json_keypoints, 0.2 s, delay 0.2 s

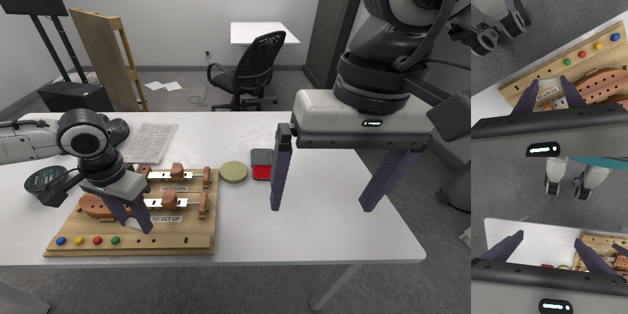R 351 -126 276, 0 0 -100, 0 100 0, 128. L 422 241 88, 0 0 -100, 31 95 0, 55. Base. Camera 154 1 534, 75 1 -66, 1 -100 0
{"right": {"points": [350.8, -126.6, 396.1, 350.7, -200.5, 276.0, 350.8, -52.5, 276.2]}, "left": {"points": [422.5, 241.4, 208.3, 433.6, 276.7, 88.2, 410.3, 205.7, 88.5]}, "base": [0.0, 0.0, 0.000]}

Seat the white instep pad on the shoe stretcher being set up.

{"right": {"points": [350.7, -126.5, 396.2, 350.6, -200.4, 276.1, 350.7, -52.4, 276.3]}, "left": {"points": [444.2, 261.4, 212.8, 460.7, 285.1, 93.0, 428.0, 238.9, 92.7]}, "base": [-0.1, 0.0, 0.000]}
